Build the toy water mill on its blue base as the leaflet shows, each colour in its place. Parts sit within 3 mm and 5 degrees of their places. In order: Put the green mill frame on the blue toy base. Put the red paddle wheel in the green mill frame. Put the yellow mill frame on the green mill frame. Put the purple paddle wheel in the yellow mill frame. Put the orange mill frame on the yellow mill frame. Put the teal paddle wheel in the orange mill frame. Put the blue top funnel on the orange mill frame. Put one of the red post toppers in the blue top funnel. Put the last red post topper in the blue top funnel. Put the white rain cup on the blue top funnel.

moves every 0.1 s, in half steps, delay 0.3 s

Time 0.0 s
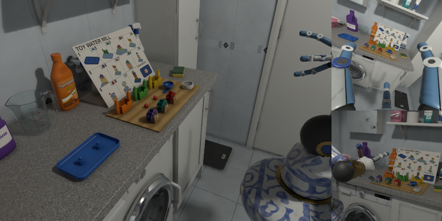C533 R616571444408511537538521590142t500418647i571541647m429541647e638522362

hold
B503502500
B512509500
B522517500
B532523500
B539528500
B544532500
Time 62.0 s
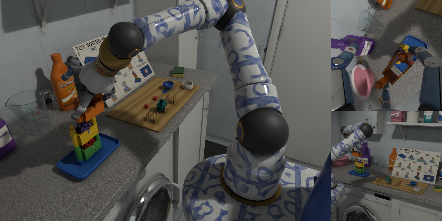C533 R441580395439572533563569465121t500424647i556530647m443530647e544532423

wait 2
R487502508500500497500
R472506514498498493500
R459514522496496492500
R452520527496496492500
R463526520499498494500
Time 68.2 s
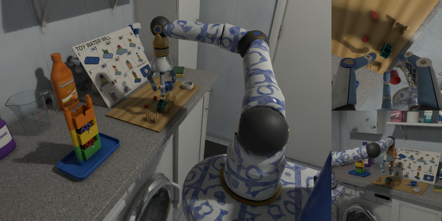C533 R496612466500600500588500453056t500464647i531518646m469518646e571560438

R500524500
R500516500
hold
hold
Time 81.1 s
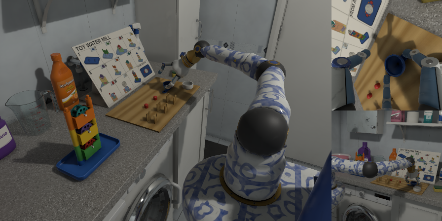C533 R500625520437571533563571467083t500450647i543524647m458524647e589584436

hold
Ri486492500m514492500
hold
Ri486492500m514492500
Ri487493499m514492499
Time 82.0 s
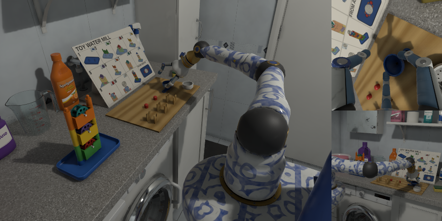C533 R500625520438571533563571467068t500450647i534517648m467516648e589585436

hold
R498482499
R496466495
R487450470e513476492
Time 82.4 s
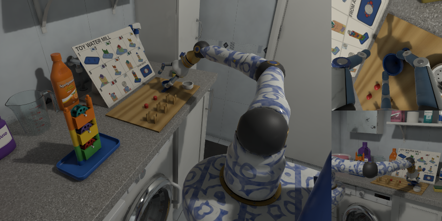C533 R500625520438571533563571467066t500450647i533515649m467515649e589585436

R476442445499502502500
R468446426
R464452415
R462460411
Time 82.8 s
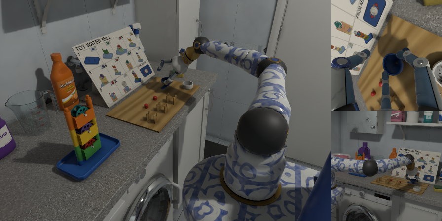C533 R498618517438571533563571467066t500450647i533515649m466515649e590581436

R461464408e512456484
R460464407e509458484
R460464407e501454486
R460464407e495452486
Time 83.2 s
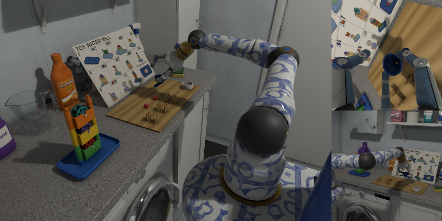C533 R491608499438570534562571467066t500450647i533515649m466515649e595570431

R460464410497500500500e492452487
R460464410e487450488
R460464407e482452487
R460464407e478450486
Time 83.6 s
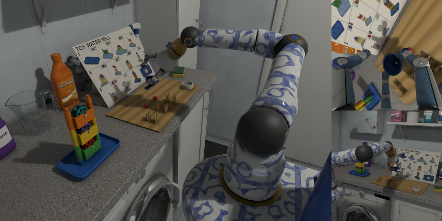C533 R482600479438571534562571467066t500450647i533515649m466515649e596559428

R460464407e474452488
R460464407499500502500e470454487
R460464410
R460464410
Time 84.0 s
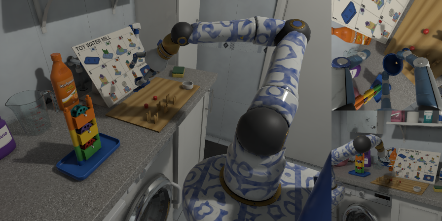C533 R474592458438571534562571466066t500450647i533515649m466515649e592547425

R459464409
R460464407
R461464408
R461464408e447460480
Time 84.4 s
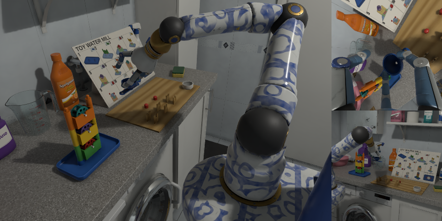C533 R465585438438570534561571465066t500450647i533515649m466515649e584536421

R460464407
R460466410
R462466414499500502500
R470470427
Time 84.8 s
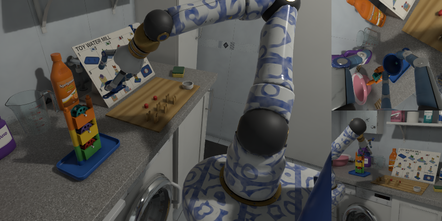C533 R456577417438570534561571466066t500450647i533515649m466515649e573525416

R474476441
R483484460
R490490477
R497496490
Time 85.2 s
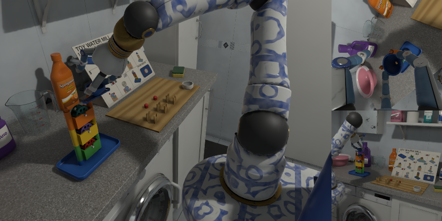C533 R448570398438570534561571465066t500450647i533515649m466515649e562517408

hold
R500500500
hold
hold
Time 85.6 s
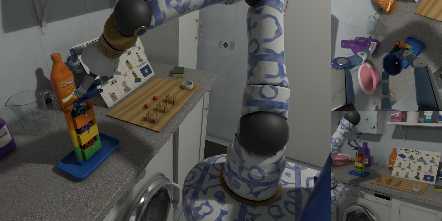C533 R446568392438570534561571465066t500450647i533515649m466515649e558514404

R487500508
R474504515501498498500
R457508520502496497500
R451514526502496497500
R460520520
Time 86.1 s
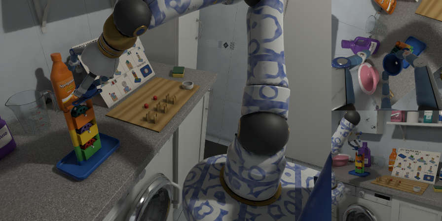C533 R445568393438570534561571465066t500450647i533515649m466515649e557514404

R476524512500498500500
R491522506
R499520502
R500518500
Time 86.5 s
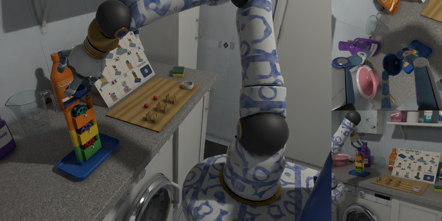C533 R435571398439572533564570467066t500450647i533515649m466515649e549514404

R500514500
hold
hold
hold
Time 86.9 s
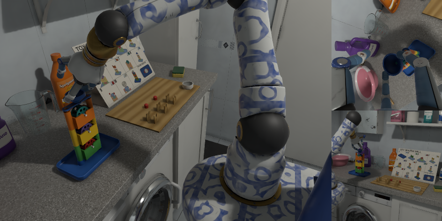C533 R434576398438572532564570467066t500450647i533515649m466515649e547515405

hold
R500500500
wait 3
Ri510506500m490506500
Ri517510500m483510500
Ri518510500m482510500
Ri512508498m490507498
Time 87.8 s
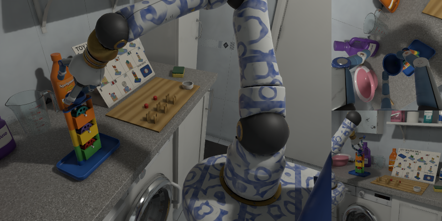C533 R434577398438572532564570467066t500450647i533515649m466515649e547515405

R500500500i500502498m501502498
Ri495500498m505500498
Rm505500499
Ri497500499m503500499
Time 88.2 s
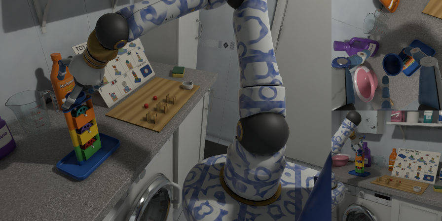C533 R434577398438572532564570467092t500450647i550526649m450525649e547515405

hold
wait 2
R512488494t500505500i495497500m505498500
R527476488498502499500t500511500i491495500m510495500
R554476488493506492500t500512500i490494500m510494500
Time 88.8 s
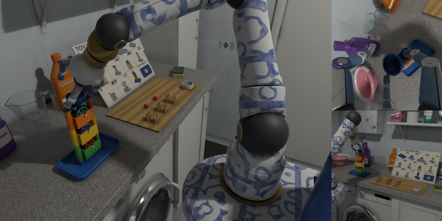C533 R434577398438572532564570467085t500450647i544525647m456525647e547515405

R575486496488510486500t500512500i489494500m511494500
R576510529485514484500t500512500i489494500m511494500
R566534562483516482500t500504499i496498499m504498499
R551548581484516481500t500514496i483490494m517490494
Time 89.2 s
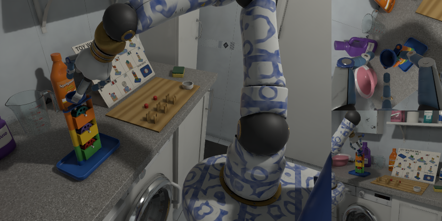C533 R443573396442575532565567463064t500461647i535520647m465520647e553514404

R542554587484516481500t500503500i496498500m504498500
R535556589484516481500t500508498i490494497m510494497
R530556590483514482500t500517493i480489490m520489490
R527556590483514482500t500497501i503502501m496502501
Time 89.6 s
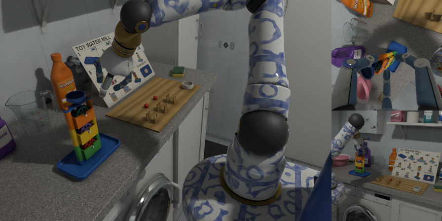C533 R456581410455585529567553449035t500474645i522513644m478513644e562519411

R526556592486516482500i509505504m490505504
R524556591486516482500e484540535
R525556589486516482500e481544538
R526558592488516483500e478546536
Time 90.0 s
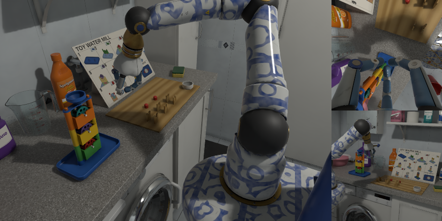C533 R463593430470593521567536435020t500480644i514509642m486508642e563527420

R524556591488516483500
R524554588486516482500
R523552585488514483500
R519546574491512486500
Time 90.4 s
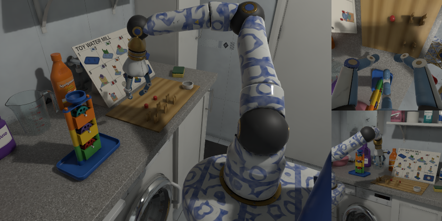C533 R469606450485598512562519424040t500472646i524514646m476514646e559537428

R514536561493510490500
R510524543496508492500
R506514525498504496500
R503506510
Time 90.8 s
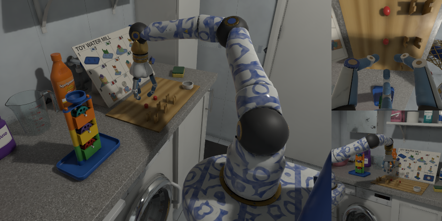C533 R474617467497600502556503417040t500472646i524514646m476514646e551548434

hold
hold
hold
hold
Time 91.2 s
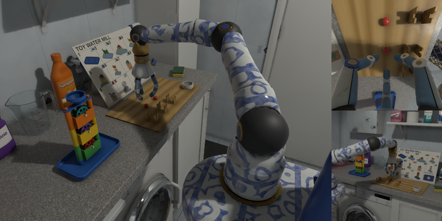C533 R476620472500600499553500415040t500472646i524514646m476514646e548552436

R499508502
R499520502
R497534500
R497544500501502498500
R499542502
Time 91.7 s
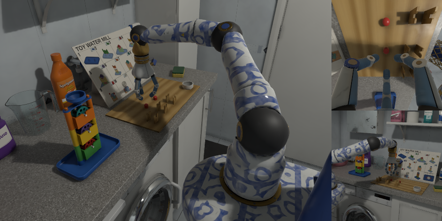C533 R476621472500600500553500415040t500472646i524514646m476514646e548552436

R500532500e504520508
R501522498
R500516500
R500508500
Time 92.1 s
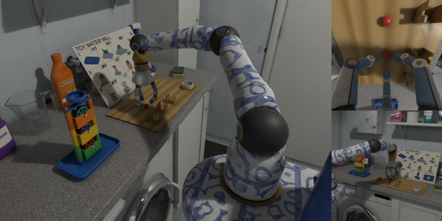C533 R475630472501600500553500415040t500472646i524514646m476514646e547556437

hold
hold
hold
hold
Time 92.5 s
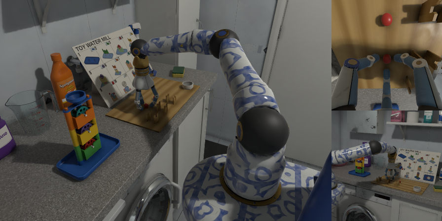C533 R475633472500600500553500415040t500472646i524514646m476514646e547558438

Rt500511500i492495501
hold
Ri492495501
Ri490494499
Ri489494498
Ri489494498
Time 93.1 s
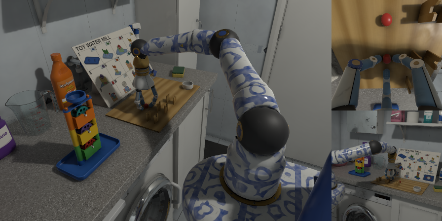C533 R475633472500600500553500415031t500480647i519511647m476514646e547558438

Rt500502499i489493497
Rt500505499i489490496
Rt500507498
Rt500510497
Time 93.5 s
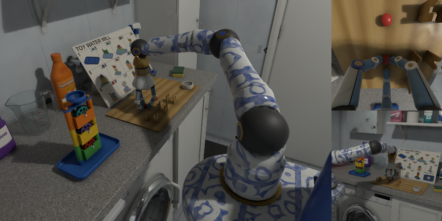C533 R475633472500600500553500415025t500481647i511508648m476514646e547558438

Rt500513495i494491495
hold
R500498500
R500484500
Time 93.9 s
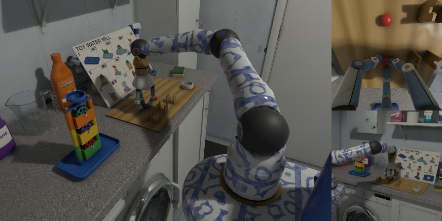C533 R475633472500600500553500415022t500480648i505508648m476514646e547558438

R498462499
R496432495
R492408487
R485400474
